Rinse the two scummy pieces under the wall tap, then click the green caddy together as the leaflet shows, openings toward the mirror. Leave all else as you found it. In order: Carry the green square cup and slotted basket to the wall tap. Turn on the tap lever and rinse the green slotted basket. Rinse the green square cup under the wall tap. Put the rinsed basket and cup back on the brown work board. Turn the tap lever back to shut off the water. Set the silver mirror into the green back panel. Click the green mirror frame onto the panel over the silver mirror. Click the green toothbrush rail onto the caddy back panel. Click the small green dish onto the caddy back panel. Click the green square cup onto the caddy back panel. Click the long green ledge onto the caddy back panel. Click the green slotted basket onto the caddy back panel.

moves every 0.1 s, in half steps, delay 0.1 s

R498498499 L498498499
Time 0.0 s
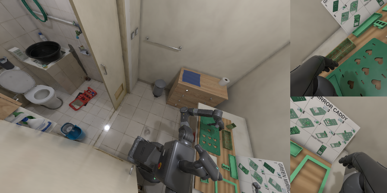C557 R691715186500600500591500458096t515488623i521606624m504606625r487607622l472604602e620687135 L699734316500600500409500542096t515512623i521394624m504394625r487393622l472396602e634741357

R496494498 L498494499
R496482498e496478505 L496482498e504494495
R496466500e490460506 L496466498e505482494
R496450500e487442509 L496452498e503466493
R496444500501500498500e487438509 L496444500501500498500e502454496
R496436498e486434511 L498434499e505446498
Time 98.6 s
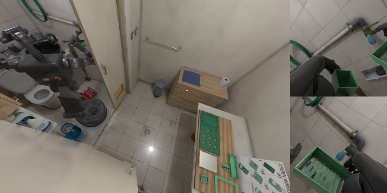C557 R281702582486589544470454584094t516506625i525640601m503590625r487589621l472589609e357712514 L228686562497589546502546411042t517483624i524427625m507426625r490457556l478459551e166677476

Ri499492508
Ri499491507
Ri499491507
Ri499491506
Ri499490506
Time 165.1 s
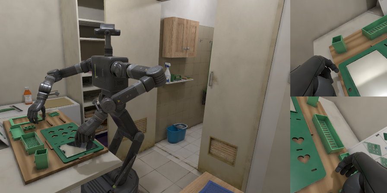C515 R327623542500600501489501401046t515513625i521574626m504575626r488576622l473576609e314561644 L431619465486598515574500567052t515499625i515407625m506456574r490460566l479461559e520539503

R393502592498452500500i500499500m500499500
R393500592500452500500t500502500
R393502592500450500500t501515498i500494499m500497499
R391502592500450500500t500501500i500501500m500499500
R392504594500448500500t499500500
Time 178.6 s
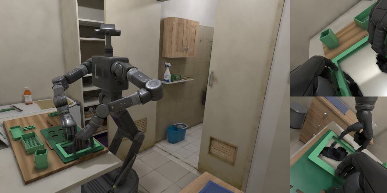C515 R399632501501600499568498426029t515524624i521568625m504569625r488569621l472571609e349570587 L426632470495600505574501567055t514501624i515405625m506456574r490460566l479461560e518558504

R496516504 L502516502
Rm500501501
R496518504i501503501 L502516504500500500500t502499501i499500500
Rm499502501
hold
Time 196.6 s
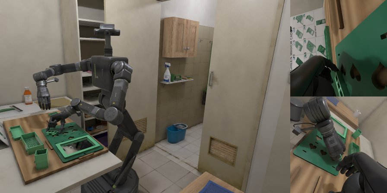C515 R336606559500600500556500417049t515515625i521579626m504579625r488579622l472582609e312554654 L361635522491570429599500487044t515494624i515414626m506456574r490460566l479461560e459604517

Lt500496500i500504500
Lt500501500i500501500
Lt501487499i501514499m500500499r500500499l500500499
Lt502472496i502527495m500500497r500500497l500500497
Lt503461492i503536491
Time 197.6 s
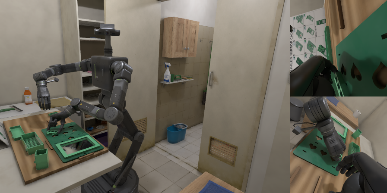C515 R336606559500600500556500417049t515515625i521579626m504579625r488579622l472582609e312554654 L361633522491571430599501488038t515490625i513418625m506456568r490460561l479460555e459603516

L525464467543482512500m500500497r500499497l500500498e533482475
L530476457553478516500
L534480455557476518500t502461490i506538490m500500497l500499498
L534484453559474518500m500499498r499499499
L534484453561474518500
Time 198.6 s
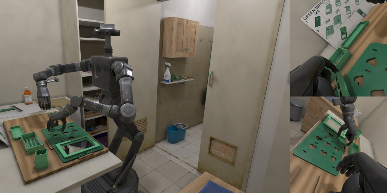C515 R336606558500600500556500417049t515515625i521579626m504579625r488579622l472582609e312554654 L375624505480598504592518535039t513490624i515418625m506455563r490458556l478458551e486594508

L534490455559474516500
L536490455559476516500t505461491r500499500
L536492457557476518500
L533500463553478516500
L527510469545480514500
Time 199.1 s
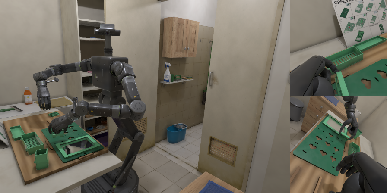C515 R336606558500600500556500417049t515515625i521579626m504579625r488579622l472582609e312554654 L381622496464585539582508557039t513490624i515418625m506454562r490457556l478458551e495590508

L515522481528488509500
L508532492514494503500
L502526502
hold
hold
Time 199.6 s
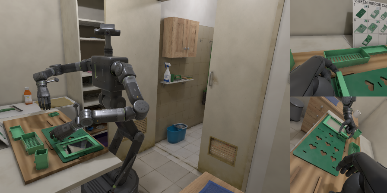C515 R336606558500600500556500417049t515515625i521579626m504579625r488579622l472582609e312554654 L385627492454572552575500566039t513490624i515418625m506454562r490457556l478458551e499591510

hold
hold
hold
hold
L498496502
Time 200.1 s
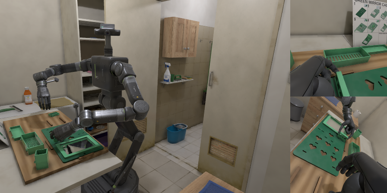C515 R336606558500600500556500417049t515515625i521579626m504579625r488579622l472582609e312554654 L385627492454572552575500566039t513490624i515418625m506454562r490457556l478458551e499591510

Lt505461491
hold
hold
L498502504502498502500
L496506504
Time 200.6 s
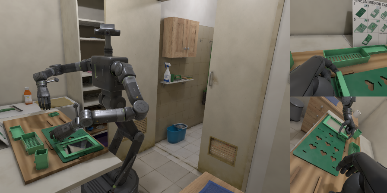C515 R336606558500600500556500417049t515515625i521579626m504579625r488579622l472582609e312554654 L384627492454572552575500566039t515490624i515418625m506454562r490457556l478458551e498591510

L496506504504498502500
hold
hold
hold
L502500502498500500500
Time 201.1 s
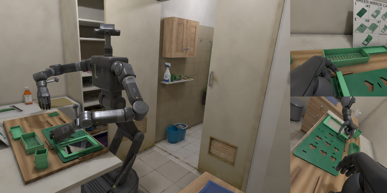C515 R336606558500600500556500417049t515515625i521579626m504579625r488579622l472582609e312554654 L384628493453570553575499567039t515490624i515418625m506454562r490457556l478458551e498592511

L502502502496502500500
L502504500
L502506500
L500508502
L500508502
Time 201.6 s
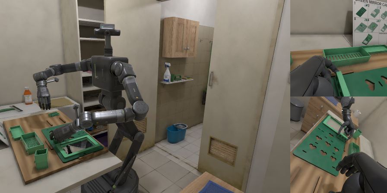C515 R336606558500600500556500417049t515515625i521579626m504579625r488579622l472582609e312554654 L384629492453571552575501566039t515490624i515418625m506454562r490457556l478458551e498592511

L500510502
L500510502
L500510502
L502512502
L502516502
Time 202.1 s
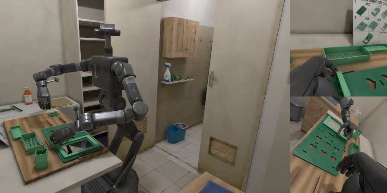C515 R336606559500600500556500417049t515515625i521579626m504579625r488579622l472582609e312554654 L384631492453571552575501566039t517490624i515418625m506454562r490457556l478458551e497593512

L500498502
hold
hold
hold
hold
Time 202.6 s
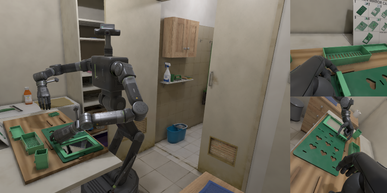C515 R336606558500600500556500417049t515515625i521579626m504579625r488579622l472582609e312554654 L384631492453571553575501566039t517490624i515418625m506454562r490457556l478458551e497593512

hold
Lt501461490
L500502502
L502506502
L502512502
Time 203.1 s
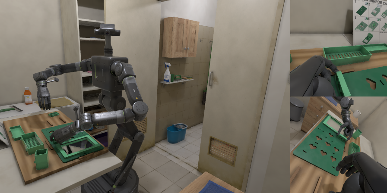C515 R336606558500600500556500417049t515515625i521579626m504579625r488579622l472582609e312554654 L384631492453571552575501566039t516490624i515418625m506454562r490457556l478458551e497593512

L500516502
L500520504t500461491
L500524504
L500528504
L500532504t500461491
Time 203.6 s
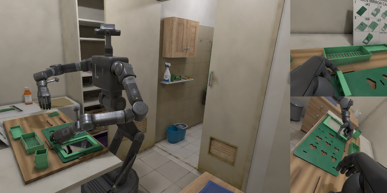C515 R336605559500600500556500417049t515515625i521579626m504579625r488579622l472582609e312554654 L384631492452571552575502566039t519490624i516418625m506454562r490457556l478458551e497594512

L500536504
L502538504
L496498498500500500500
hold
hold
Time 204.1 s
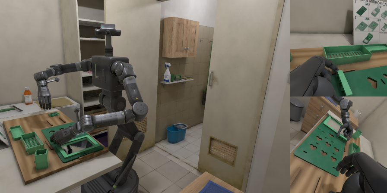C515 R336605559500600500556500417049t515515625i521579626m504579625r488579622l472582609e312554654 L384632492452570553575502566039t520491624i517419625m506454562r490457556l478458551e497594512

L498500498500498500500
hold
hold
L500498500t501460490i504536490
L500496500
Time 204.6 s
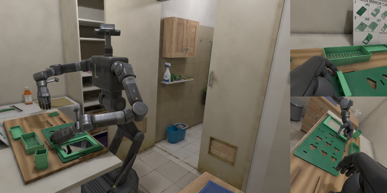C515 R336606559500600500556500417049t515515625i521579626m504579625r488579622l472582609e312554654 L383632492452570553575502566040t518491624i515419625m506454562r490457556l478458551e497594512

L500492500
hold
hold
L500492500
hold
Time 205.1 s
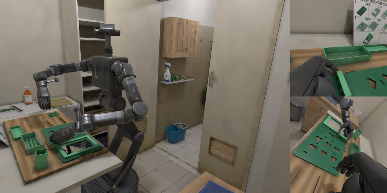C515 R336606558500600500556500417049t515515625i521579626m504579625r488579622l472582609e312554654 L383631492452570553575502566039t518491624i516419625m506454562r490457556l478458551e497593512

Lt502460491
hold
R498504512500498500500t500494500i500506500m500505501r500506500l500505500 Lt501479498i501519498
R493512532500494500500t500493500i500508500m500507501r500508500l501505500 L500496502t500499500i500500501
R484522557500490500500i500506500m500506500 Lt500501500i500499500
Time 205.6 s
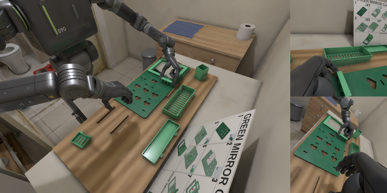C548 R466608340500600500571500570055t515512625i521582626m504582626r488582622l472585610e376556301 L525632399457570444422502562040t518492624i516419625m506454562r490457556l478458551e484595508

R426530464500484500500l500503500 Lt500501500i500499500
R411538457500482500500 Lt501501500i501499500
R402542452500480500500 Lt501502500i501498500
R400544452500478500500 Lt499507500i500492500m500501504r500501502l500501503
R398544451500478500500 Lt498507500i499489500m500501506r500502506
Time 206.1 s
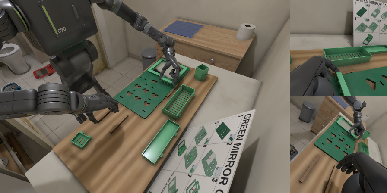C548 R448616331500600500561500579063t515508625i521586626m504586625r488587622l472589609e358557301 L525632399457570444422502562046t518495624i516415626m506455563r490457556l478458551e484595508

R407542455500480500500e434490511 L501492504t498504500i499493500m500500506r500501505l501502506
R417536460500482500500 L507476509m500500506r500501503l500501503
R434528467500486500500 L514460516t499499500m500501505r500500502l500500503
R449522475500488502500 L517450521m500501504r500500502l500500502
R470514486 L517452523r500500502
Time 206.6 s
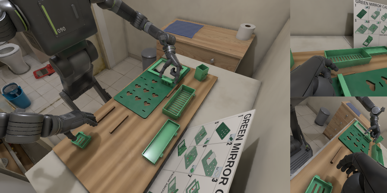C548 R429625321501600500549500587063t515508625i521586626m504586625r488587622l472589609e346556303 L526628401457570444422502562055t516501624i515407626m506456572r490459562l478460556e485593509

R485506494 L514458518m500500501r500500502
L509472511m500500501r500500502l501500501
hold
Lr500501501
Lr500501501l500501501
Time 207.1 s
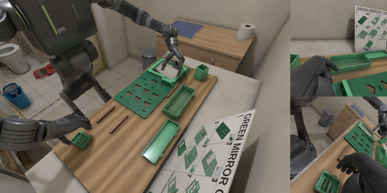C548 R425627319500600500547500589063t515508625i521586626m504586625r488587622l472589609e344555304 L529620404457570444422502562054t515500624i515407626m506456574r490459565l479460559e487588512

L500498500500498500500
hold
hold
R500508500
R500520500500498500500
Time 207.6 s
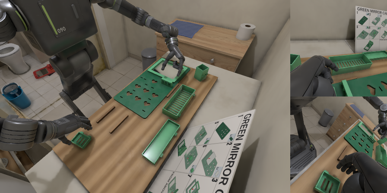C548 R425627319500600500547500589063t515508625i521586626m504586625r488587622l472589609e344555304 L529620404457570443421502562054t515500624i515407626m506456574r490460566l479461560e487588512

R500532500
R502538498
R500538498500500498500
R500534500
R498524502
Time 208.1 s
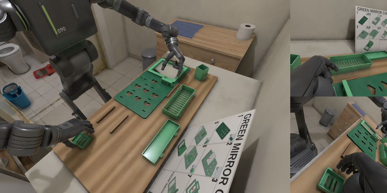C548 R425635319500600500546500589063t515508625i521586626m504586625r488587622l472589609e346559304 L529620404457571443421502562054t515500624i515407626m506456574r490460566l479461560e487588512

R500518502
hold
hold
hold
Rt500504500i500496500m500495500r500495500l500497500
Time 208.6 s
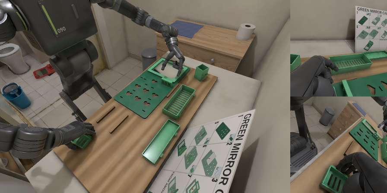C548 R425638319501600500546500589063t515508625i521586626m504586625r488587622l472589609e347560304 L529620404457570443421502562054t515500624i515407626m506456574r490460566l479461560e487588512

hold
Rm500495500r500495500l500497500
Ri500496500m500495500r500495500l500496500
Rt500504500i500495500m500495500r500495500l500496500
Rm500495500r500495500l500496500
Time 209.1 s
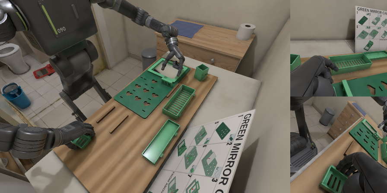C548 R425638319501600500546500589056t515509625i521583626m504579625r488580622l473583610e347560304 L529620404457570443421502562054t515500624i515407626m506456574r490460566l479461560e487588512

Rt500504500i500495500m500495500r500495500l500496500
Rt500499500i500495500m500495500r500500499l500496500
Ri500495500m500495500r500501500l500496500
Ri500495500m499495500l500496500
Ri500494500m499498500l500496500
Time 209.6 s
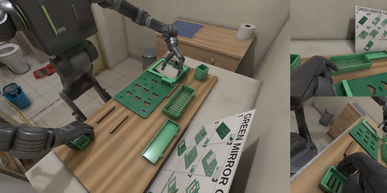C548 R425638319501600500546500589051t515509625i521578626m504572625r488578622l473577609e347560304 L529620404457570443421502562054t515500624i515407626m506456574r490460566l479461560e487588512

Rm500501500l500496500
Ri500493500l500496500
Rt500507499i500496499m500497499r500499500l500496500
Rt500513499i500492498m500495499r500498500
Rt501518498i500490497m500493498r500497499
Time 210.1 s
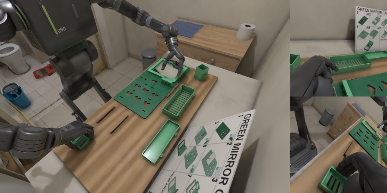C548 R425638319501600500546499589048t515510624i521576626m504571625r488577622l473571609e347560304 L529620404457570443421502562054t515500624i515407626m506456574r490460566l479461560e487588512

Ri500491498
Rt501518498i500491499m500491498r500497500l500497500
R504488503500502500500r500498500
R511468508500504500500
R535458523500514500500
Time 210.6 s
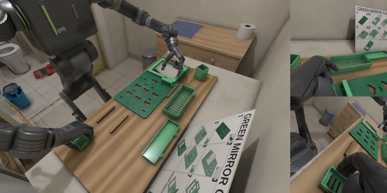C548 R425637319501600500546500589045t516511624i521572625m504570626r488576622l473568609e346560304 L529620404457570443421502562054t515500624i515407626m506456574r490460566l479461560e487588512

R566464546500526500500e527496492
R594478566500538500500e552506489
R609484574500544500500e568512489
R612488578500546500500e580516491 L500500500
R614490578500546498500
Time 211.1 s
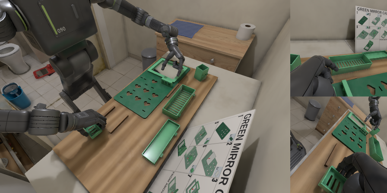C548 R444631332500600500568500574045t516511624i521572625m504570626r488576621l473567609e359561302 L529620404457571443421502562054t515500624i515407626m506456574r490460566l479461560e487588512

R612490578500546498500t500519498i500493499r500498500
R612488578500546498500
R612490578500546500500
R616490579500548498500
R616490579500548498500
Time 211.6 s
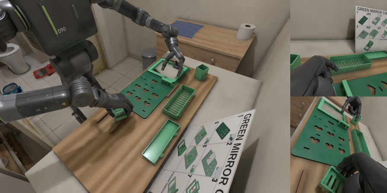C548 R471629351500600500590500544045t516511624i520572625m504571626r487575622l473567609e384568305 L529620404457571443421502562054t515500624i515407626m506456574r490460566l479461560e487589512

R612490578500548498500
R605492571500546500500
R594494564498542500500
R570504548498530500500
R544518532498520498500t499519497m500491497
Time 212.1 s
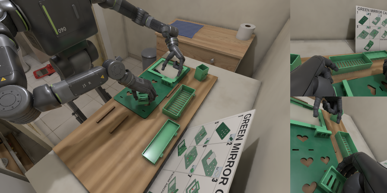C548 R496627368500600500600500509045t516511624i520572625m504571626r487575622l473567609e410577320 L529621404457570443421502562054t515500624i515407626m506456574r490460566l479461560e487589512

R520522513e523512523
R504514503500504500500
R498502498500502500500
hold
hold
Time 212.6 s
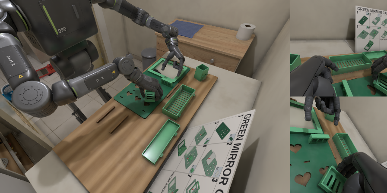C548 R501631371500600499600500503045t515511624i520572626m504571626r487575622l473567609e413578323 L529620404457570443421502562054t515500624i515407626m506456574r490460566l479461560e487589512

hold
hold
hold
R496498497
hold
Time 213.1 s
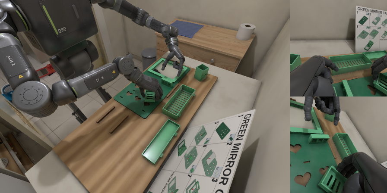C548 R501630371500600499600500503045t515511624i520572626m504571626r487575622l473567609e413579323 L529620404457570443421502562054t515500624i515407626m506456574r490460566l479461560e487589512

hold
hold
R498502500500496498500
R498506500500492498500
R500512500500488498500
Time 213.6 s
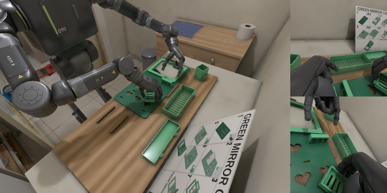C548 R501631371501600499600499504045t515511624i520572626m504571626r487575622l473567609e412579323 L529620404457570443421502562054t515500624i515407626m506456574r490460566l479461560e487589512

R502516500501488496500
R502518500499490496500
R500516498498494498500
R498510500
R498506500
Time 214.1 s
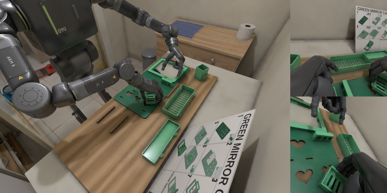C548 R502635371503600499599497512045t515511624i520572626m504571626r487575622l473567609e411580323 L529620404457570443421502562054t515500624i515407626m506456574r490460566l479461560e487589512

Rt498518498
R498500500
hold
hold
Rt500509499i500497499m500495498r500499500 Lt500502500i500498500
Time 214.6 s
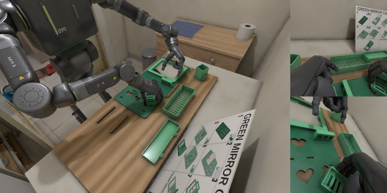C548 R502636371503600499599497512045t514511624i520572625m504571626r487576622l473567609e411580324 L529620404457570443421502562054t515500624i515407626m506456574r490460566l479461560e487589512

Rt501500500i500501500m500499500r500499500
Rt500499500m500501500r500501500l500501500 Lt500501500
Rt500499500i500502500m500502500r500502500l500502500
Rt500499500i500502500m500503500r500503500l500503500
Rt500498500i500503500m500503500r500503500l500504500
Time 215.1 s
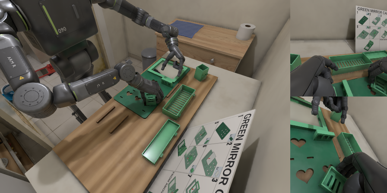C548 R502636371503600499599498512049t514509624i520574625m504572626r487577622l473568609e411580324 L529620404457570443421502562057t515502624i515405626m506456574r490460566l479461560e487589512

Rt500492500i500512500m500513500r500508500l500512500
Rt500491500i501515500m500517499r500508500l500519500
Rt501492500i501514499m500516498
Rt501498500i501504499m500504499l500507499
Rt500502500i500498500m500497500
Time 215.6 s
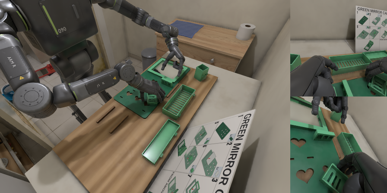C548 R502636371503600499599498512075t515500624i521590625m504591625r487586622l473589609e411580324 L529620404457570443421502562056t515502624i515405626m506456574r490460566l479461560e487589512

Rt500503500i500496501
Rt500503500l499502499 L493498495503504494500
L484498486508508483500
Rt500502500l499503499 L469496474514514470500
L457498464522518457500
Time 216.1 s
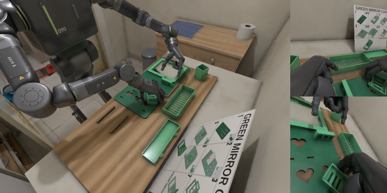C548 R502636371503600499599498512069t515503624i521587626m504587625r487586622l473587610e411580324 L528621403459573446423504564056t515502624i515405626m506456574r490460566l479461560e488589512

R496484499t500502500 L448498454525524449500
R496458499 L442502452528526443500
R484432488500492500500 L440502449528528441500
R458422466500480500500t500501500 L440502449529526439500
R429426442502468502500t500503500e435438430 L442502450529526439500
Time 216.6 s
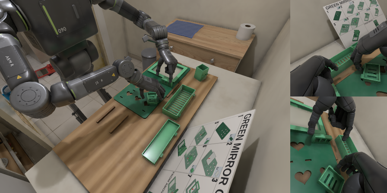C548 R500628370503600499599498515067t515505624i521587626m504587625r487586622l473588610e409575319 L516622393489595472444518581056t515502624i515405626m506456574r490460566l479461560e491593500

R408438425502458502500e408432423 L440502449531526440500
R395446415502450502500e393432429 L438504451531528440500
R393450412500448502500e389446444 L440506453528528441500
R398452417500450502500e397454459 L440508453528528441500
R411456427502456502500 L442508454529526439500
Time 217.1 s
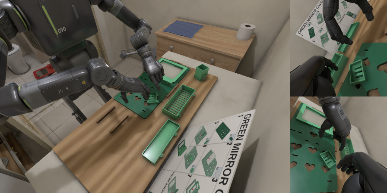C548 R478614351502600499587499549064t515507624i521587626m504587625r487586622l473588610e385561303 L504624382533594493473516595056t515502624i515405626m506456574r490460566l479461560e491600482

R427466443501464504500 L446508456528524443500
R446474456502474502500 L453508463523522451500
R465484473500482502500 L461506472520518460500
R484492488 L471506480514514470500
L482502487509510481500
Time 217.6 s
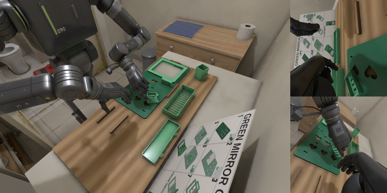C548 R465608340501600501574499568064t515507624i521587626m504587625r487586622l473588610e374558301 L495625373566575501494504600056t515502624i515405626m506456574r490460566l479461560e489603469

hold
L498498502
L497498504500500500500
hold
L500498502
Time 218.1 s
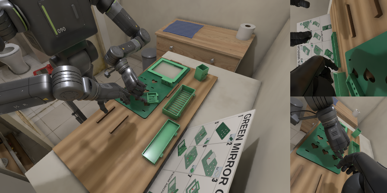C548 R464608339500600500573500568064t515507624i521587626m504587625r487586622l473588610e374558301 L493626371572569501498500600056t515502624i515405626m506456574r490460566l479461560e488604465

hold
hold
R499498504 L501500504
R501498504
L501500504
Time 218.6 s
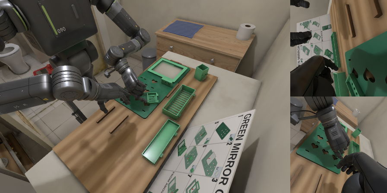C548 R464608339500600500573500568064t515507624i521587626m504587625r487586622l473588610e374558301 L493626371572569501498500600056t515502624i515405626m506456574r490460566l479461560e488604466

hold
hold
hold
L505506505500502500500
L509514505500504500500
